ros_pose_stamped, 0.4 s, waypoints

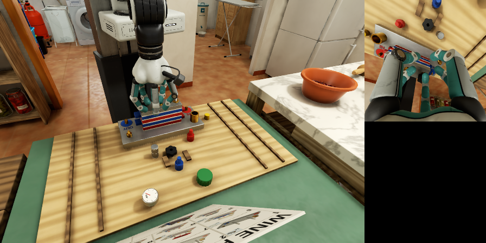R 495 -150 164, -1 0 -100, -67 -74 1, 45, tips 0 -30 147, 29 -9 146, 18 25 147, -17 25 147, -29 -10 147. Base. Camera 914 -370 481, -61 48 -63, 60 80 3
pose: {position: {x: 0.4948, y: -0.1505, z: 0.1643}, orientation: {x: 0.932, y: -0.362, z: -0.002, w: 0.002}}
gripper: {position: 0.0451}
thumb: {thumb_x: 0.0000, thumb_y: -0.0305, thumb_z: 0.1466}
index: {index_x: 0.0289, index_y: -0.0090, index_z: 0.1463}
middle: {middle_x: 0.0180, middle_y: 0.0248, middle_z: 0.1466}
ring: {ring_x: -0.0174, ring_y: 0.0250, ring_z: 0.1466}
little: {little_x: -0.0294, little_y: -0.0095, little_z: 0.1467}
base: {forward: 0.0000, left: 0.0000, turn_left: 0.000}

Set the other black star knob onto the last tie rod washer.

pose: {position: {x: 0.5658, y: -0.1438, z: 0.0874}, orientation: {x: 0.992, y: -0.127, z: 0.003, w: 0.000}}
thumb: {thumb_x: 0.0000, thumb_y: -0.0309, thumb_z: 0.1469}
index: {index_x: 0.0288, index_y: -0.0090, index_z: 0.1462}
middle: {middle_x: 0.0185, middle_y: 0.0253, middle_z: 0.1463}
ring: {ring_x: -0.0173, ring_y: 0.0248, ring_z: 0.1465}
little: {little_x: -0.0295, little_y: -0.0089, little_z: 0.1467}
